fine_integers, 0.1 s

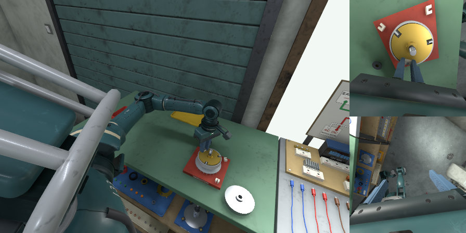R 384 -318 322, 0 0 -100, 0 -100 0, 110. L 450 335 87, -1 -1 -100, -93 -36 1, 16. Base. Camera 202 -155 633, 17 80 -58, 98 -18 4
38395,-31752,32169,31410,-29,10,11000,44997,33499,8727,25804,-17763,-50,1612,0,0,0

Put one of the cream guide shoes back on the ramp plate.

38408,-31748,32160,31409,-28,7,11000,45033,33505,8705,25810,-17767,-32,38,-10,-8,2
